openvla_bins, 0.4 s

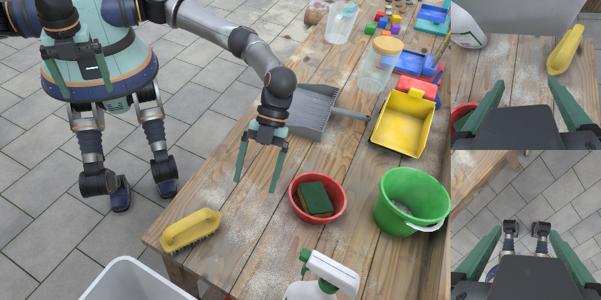R -305 -135 691, -1 66 75, -97 18 -17, 80. L 67 73 714, -22 94 24, -93 -27 23, 72. Camera 731, 1 -66 -75

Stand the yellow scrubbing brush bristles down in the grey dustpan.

128 128 128 128 128 128 255 60 149 114 134 165 168 230
